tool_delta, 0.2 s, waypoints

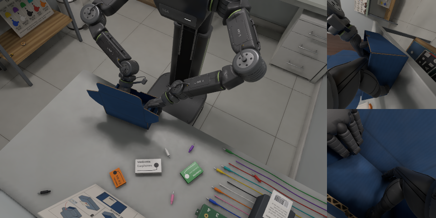R -159 927 549, -1 100 -2, -40 -3 -92, 81, tips 13 -8 102, 18 89 104, 3 90 105, -11 91 102, -23 87 86. L -30 911 488, -22 82 -53, 94 3 -35, 29, tips 13 -22 104, 18 -63 105, 3 -65 105, -10 -60 102, -23 -62 92. Base. Camera 1740, 3 86 50, 100 -3 0

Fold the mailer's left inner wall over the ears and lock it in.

R501496512504500499489t500502500i500500500m502483503r500500500l500501499 L498503500500500500478t500490497i499510499m500506499r500504500l500504500 B500500500
